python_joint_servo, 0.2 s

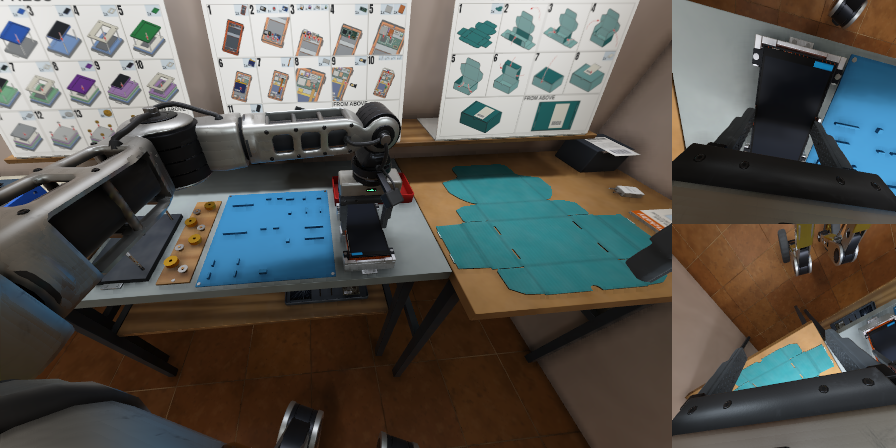R joints 122 69 -86 126 -60 109 -117, 295 -260 246, 0 0 -100, 0 100 0, 110. L joints 85 19 -88 82 -95 90 -98, 487 57 45, 0 1 -100, -34 94 1, 77. Torso joints 354. Base. Head 15 45. Camera 119 21 407, 68 18 -71, 26 -97 0
right.servo_j([2.122, 1.198, -1.507, 2.203, -1.047, 1.900, -2.041])
right.gripper.move(0.110)
left.servo_j([1.476, 0.336, -1.535, 1.430, -1.666, 1.568, -1.704])
left.gripper.move(0.077)
torso.move(0.354)
base.move(0.000, 0.000, 0.000)
head.move(0.261, 0.786)

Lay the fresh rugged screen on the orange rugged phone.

left.gripper.move(0.092)
